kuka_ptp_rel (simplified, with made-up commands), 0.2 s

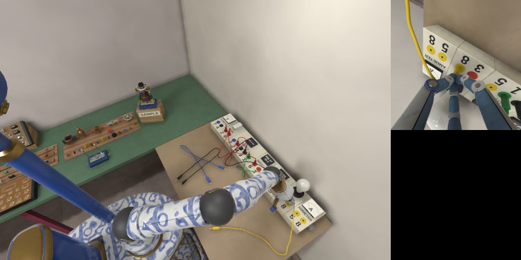R joints 32 59 36 80 -72 40 -48, 693 -167 103, 37 -27 -89, 14 96 -23, 0, tips 0 -6 148, 2 5 148, -10 0 148. Torso joints 588. Base. Camera 233 -305 1052, 24 60 -76, 88 -47 -10

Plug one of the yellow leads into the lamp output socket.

GRIP(13.4)
SET_thumb({thumb_x 0.0, thumb_y 1.6, thumb_z -2.1})
SET_index({index_x -2.1, index_y -1.5, index_z -2.7})
SET_middle({middle_x 3.3, middle_y -2.3, middle_z -2.5})
